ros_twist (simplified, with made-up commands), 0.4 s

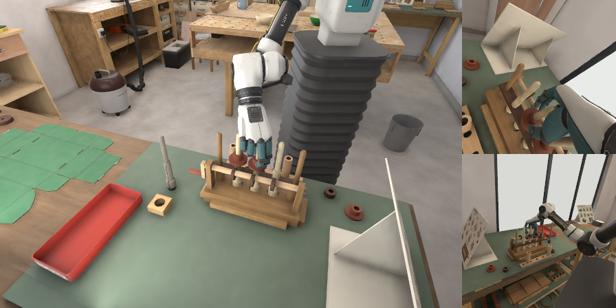R 544 -359 185, 1 1 -100, 98 19 1, 37, tips 15 21 125, 24 73 126, 7 73 126, -10 41 66, -21 39 59. Base. Camera 1037 -431 607, -76 0 -65, -1 100 1

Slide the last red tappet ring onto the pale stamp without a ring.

twist: {linear: {x: 0.001, y: 0.006, z: 0.157}, angular: {x: 0.00, y: 0.00, z: 0.01}}
gripper: {position: 0.037}
thumb: {thumb_x: 0.000, thumb_y: 0.000, thumb_z: 0.000}
index: {index_x: 0.000, index_y: 0.000, index_z: 0.000}
middle: {middle_x: 0.000, middle_y: 0.000, middle_z: 0.000}
ring: {ring_x: 0.000, ring_y: 0.000, ring_z: 0.000}
little: {little_x: 0.000, little_y: 0.000, little_z: 0.000}
cmd_vel: {linear: {x: 0.000, y: 0.000}, angular: {z: 0.000}}
